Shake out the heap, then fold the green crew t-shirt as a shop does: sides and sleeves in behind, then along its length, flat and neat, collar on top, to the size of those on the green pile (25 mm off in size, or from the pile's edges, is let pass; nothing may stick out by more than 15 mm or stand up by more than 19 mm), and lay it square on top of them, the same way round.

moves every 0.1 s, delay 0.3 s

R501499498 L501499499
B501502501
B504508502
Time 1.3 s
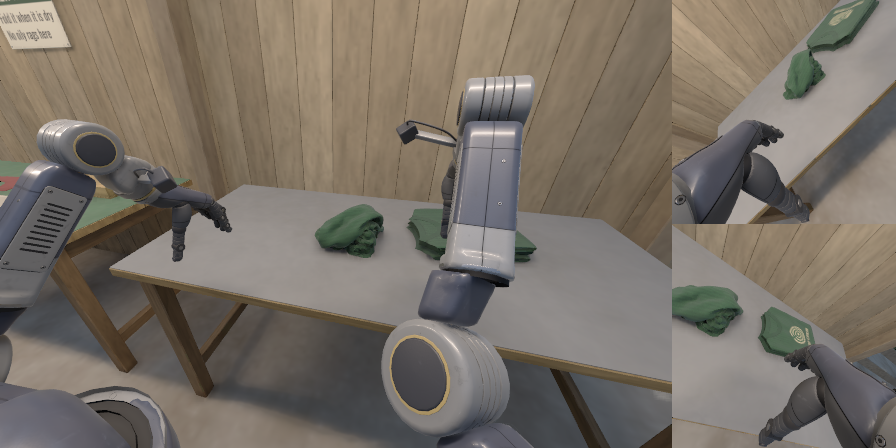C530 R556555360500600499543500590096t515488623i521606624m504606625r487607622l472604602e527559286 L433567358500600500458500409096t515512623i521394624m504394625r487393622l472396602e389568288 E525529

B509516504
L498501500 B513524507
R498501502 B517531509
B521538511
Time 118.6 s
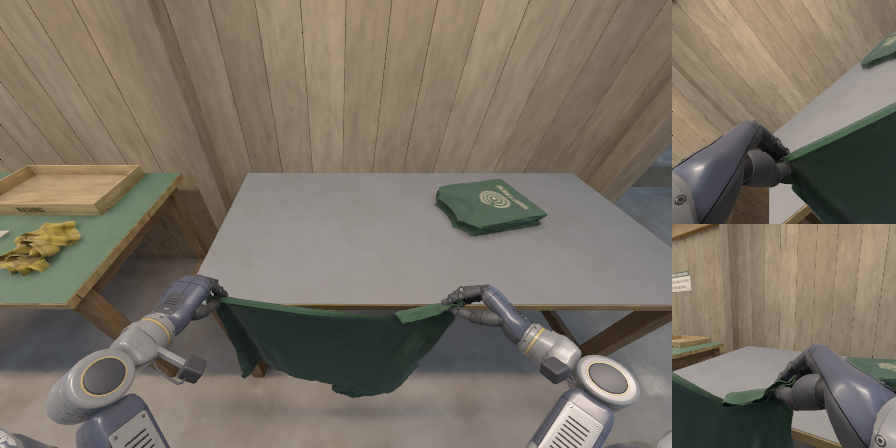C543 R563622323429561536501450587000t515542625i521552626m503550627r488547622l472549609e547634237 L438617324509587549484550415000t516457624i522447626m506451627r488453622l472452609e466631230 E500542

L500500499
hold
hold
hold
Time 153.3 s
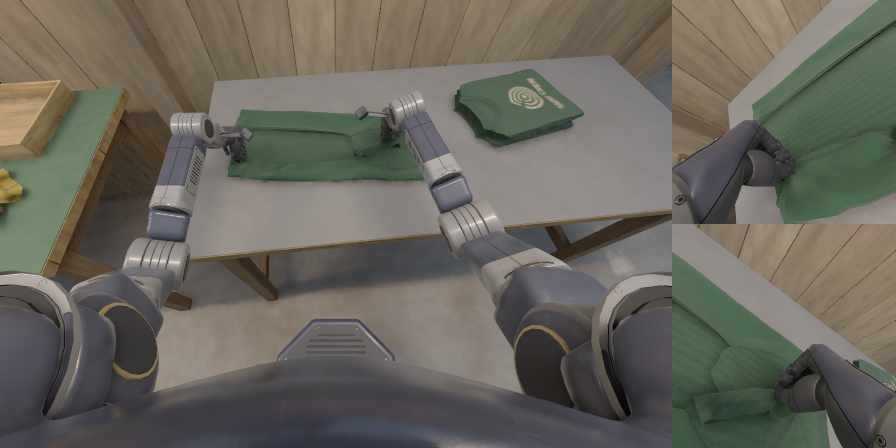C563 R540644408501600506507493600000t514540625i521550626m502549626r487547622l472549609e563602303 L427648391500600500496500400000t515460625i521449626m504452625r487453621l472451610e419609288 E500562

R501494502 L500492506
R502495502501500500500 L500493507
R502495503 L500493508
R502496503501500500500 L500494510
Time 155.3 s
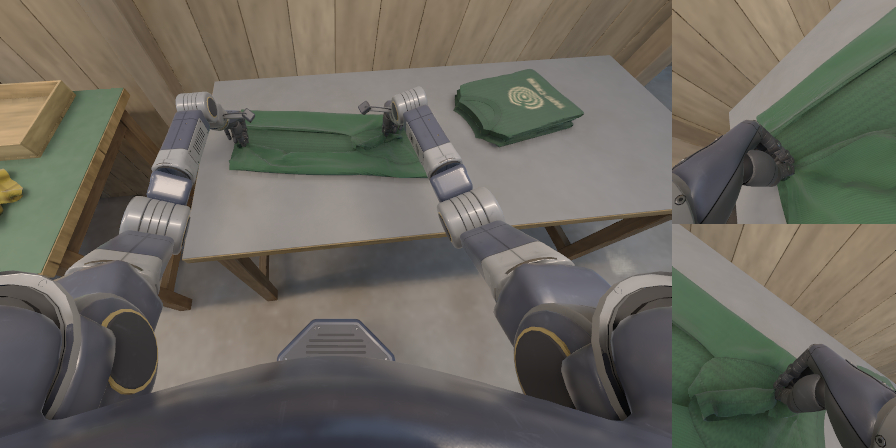C563 R542643415501599510507490599000t514540625i521550626m502549626r487547622l472549609e562597307 L426646406500600500496500400000t515460625i521449626m504452625r487453621l472451610e422596302 E500562

hold
L500499498
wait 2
L501499498
hold
Rt506535482i497480491m503491495r500502500l500502500 Lt504463481i497521490m501507496r500498501l500498500
Rt503516492i499495497m502500498r499509501l499506500 Lt502482492i499506497m500496499r499491501l499493501
Rt501494499i499511500m501514500r500513500l499518501 Lt500506498i499490499m500488500r500484501l499482501
Rt501486500i499517500m501515500r500515500l500518500 Lt499515499i499486499m500484501r500481501l500482500
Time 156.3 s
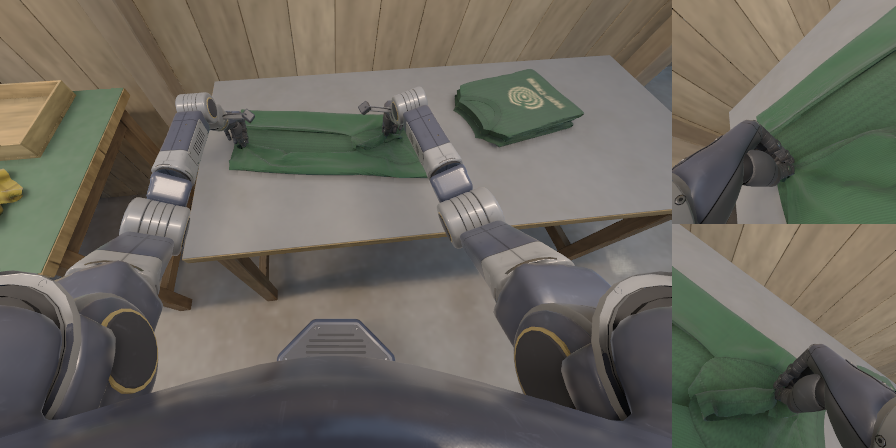C563 R542643415501599510507490599000t514540625i521550626m502549626r487547622l472549609e562598307 L426646406500600500496500400000t515460625i521449626m504452625r488453621l472451610e422597302 E500562

Rt501482501i499516499m501515499r501509499l501512499 Lt500518500i499485499m500484501r501489499l501487499
Rt500489501i500509500m501508500r500508500l501505499 Lt500512501i500491500m500491501r500495499l501495499
Rt500497500i500502500m500503500 Lt500504500i500498500m500497500
Rr500503500 Lr500499500
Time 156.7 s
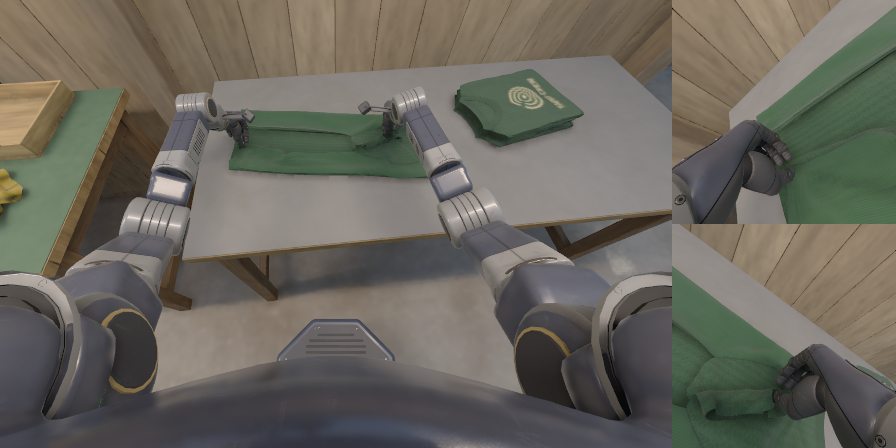C563 R542643415501599510507490599015t515532624i521563626m503563626r487562622l472567610e562598307 L426647406500600500496500400015t515467624i521437625m504438625r487435623l472433610e422597302 E500562

Lt500499500
hold
R500499501501500500500 L500499500501500500500
R500499504502499500500 L501499503502500500500
R499499508504499500500 L501499506503500500500
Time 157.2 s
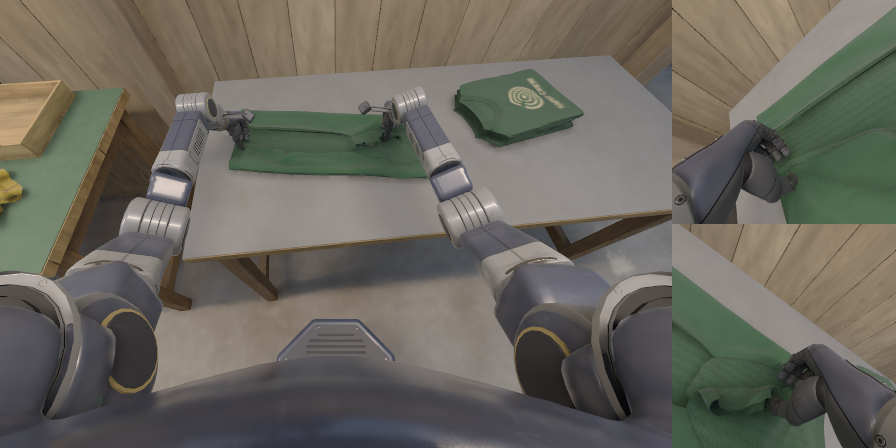C563 R542643415501599510507489599027t515526624i521567625m504568625r488568622l472569609e562598307 L426646406500600500496500400027t515474624i521433625m504432625r488432622l472430609e422597302 E500562

R499499511506499500500 L501498509505500500500
R498499513507498500500 L501499510507500500500
R497499513508497500500 L501498510508500500500
R497498511509497500500 L501498508508500500500
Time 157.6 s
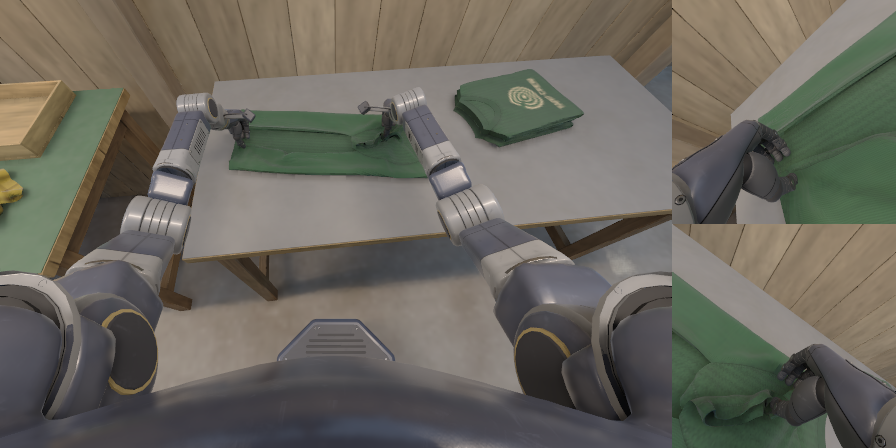C563 R542643418501599515506485599026t515526624i521567625m504568625r488568622l472569609e561597308 L426646409500600503496503400026t515474624i521433625m504432625r488432622l472430609e422596302 E500562

R498498508510498500500 L500497504507500500500
R498498504508498500500 L500494501505500500500
R498495500506498500500 L499489499503500500500
R498489498504498500500 L497484498502500500500
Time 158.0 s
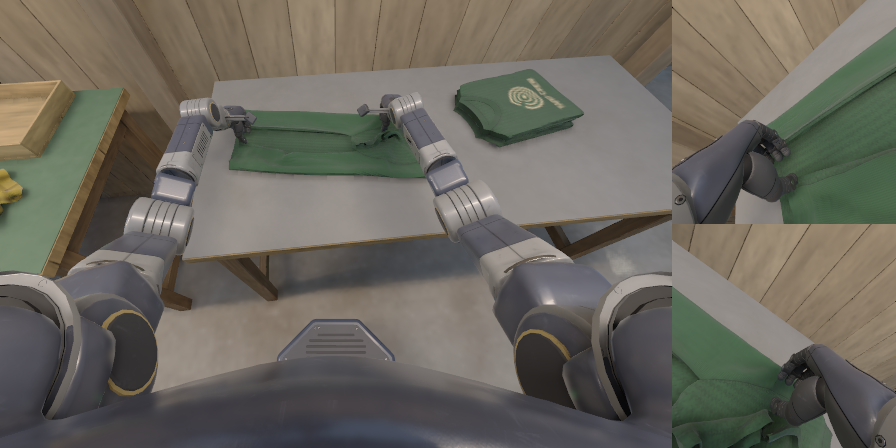C563 R541643424500596527502473596026t515526624i521567625m504568625r488568622l472569609e559595309 L426646413500599514496514401026t515474624i521433625m504432625r488432622l472430609e423597302 E500562

R497482496502498500500e507500499 L496478497502500500500
R496475495 L496475497
R497472494500499500500 L495474497501500500500
R498475494 L495477497
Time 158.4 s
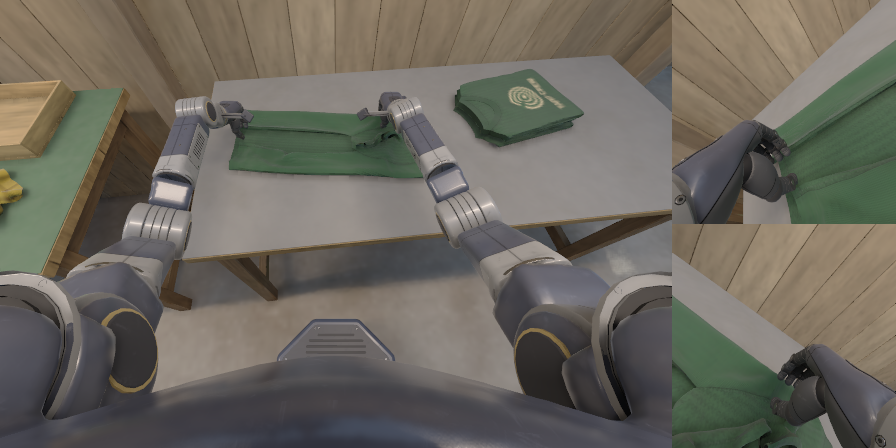C563 R539640425499594534499466594026t515526624i521567625m504567625r488568622l472569609e560598307 L425641414500598519496519402026t515474624i521433625m504432625r488432622l472430609e422599300 E500562

R499480494500499500500 L497483497501500500500
R499488495 L499489498
R500495497
hold
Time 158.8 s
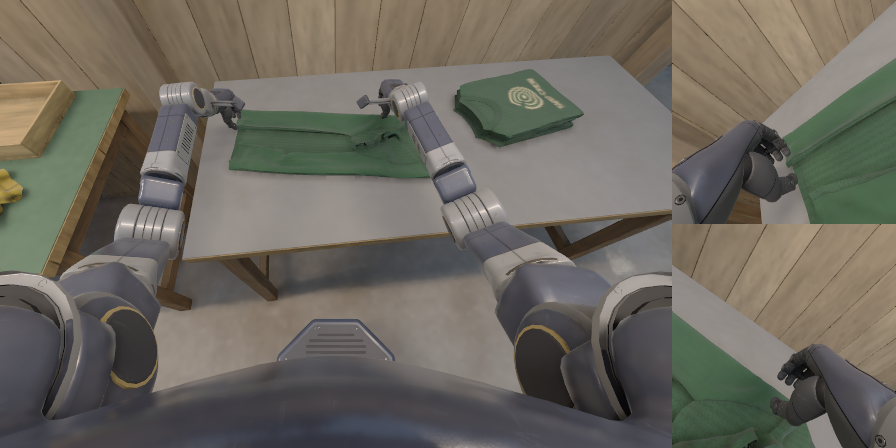C563 R538629424499594535498465594026t515526624i521567625m504567625r488568622l472569609e563598307 L423631413500598520496520402026t515474624i521433625m504432625r488432622l472430609e419598300 E500562

hold
hold
R501499495499498500500t500505500i500495500m500495500r500495500l500495500
R501499491497496500500
R503501487496494499500t500505500i500495500m500495500r500495500l500495500
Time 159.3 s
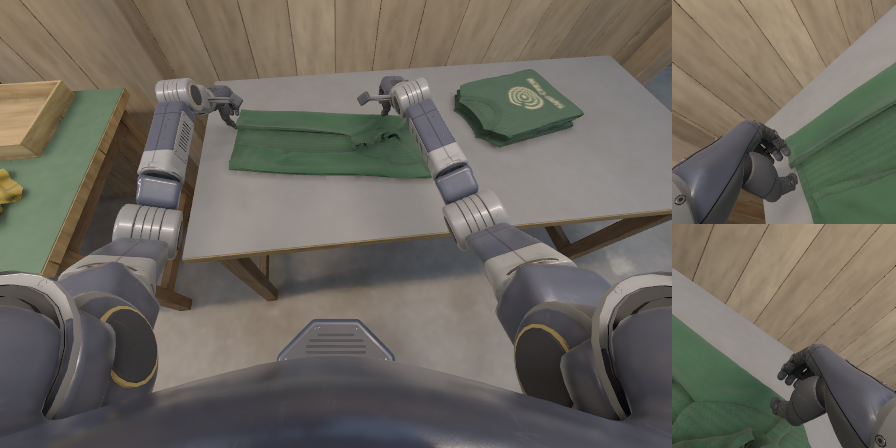C563 R538627423499594535497465594026t515526624i521567625m504567625r488568622l472569609e564598306 L423629413500598521497521402026t515474624i521433625m504432625r488432622l472430609e419598300 E500562

R503502484495492499500t500504500i500495500m500495500r500495500l500495500
R504505482494490499500t500504500i500495500m500495500r500495500l500495500
R504506481494489499500t500504500i500495500m500495500r500495500l500496500
R504508480493489499500t500504500
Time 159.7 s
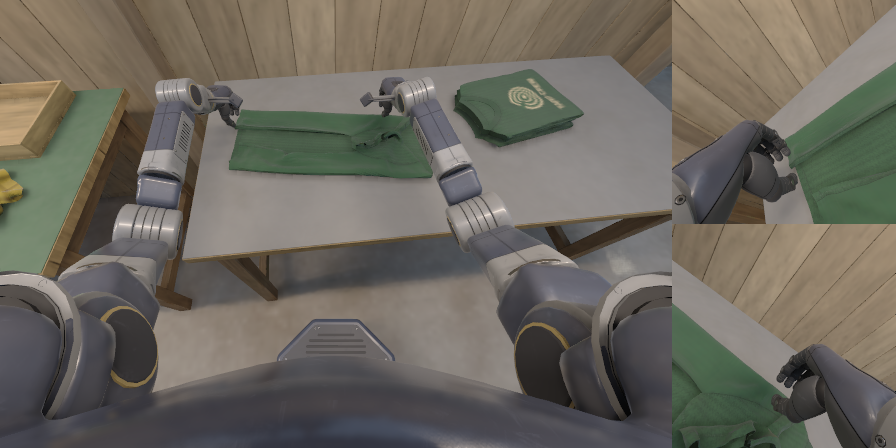C563 R538627420498595531492469595017t515531624i521563625m504563625r488563622l472565609e566599305 L423629413500598521496521402026t515474624i521433625m504432625r488432622l472430609e419598300 E500562

R505510479493490499500t500508498i500495499m500498499r500499500
R507515479493492499500t500502500i500499500m500499500
R507520480494493498500
R505525485495495498500
